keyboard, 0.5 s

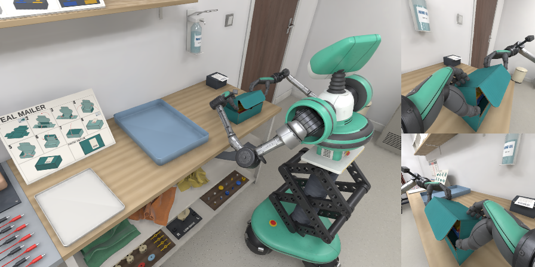R 402 736 1415, -41 68 -61, -91 -29 28, 72, tips 17 2 124, 21 88 125, 5 89 125, -13 92 121, -27 90 109. L 240 732 1268, 66 67 34, 18 30 -94, 71, tips 17 -1 124, 21 -88 125, 4 -88 126, -13 -89 122, -27 -90 109. Base. Camera 1643, 3 61 79, 100 -5 0

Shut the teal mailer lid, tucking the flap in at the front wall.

R> d4 r10 s10 i6 e7 l18 z24 thumb -1 -8 -1 index 0 12 -1 middle -1 13 0 ring 0 7 1 little -1 10 -5 L> d9 r9 s4 k18 q7 j8 z25 thumb -1 10 -1 index 0 -12 -1 middle 0 -13 0 ring 0 -15 0 little -1 -9 -4
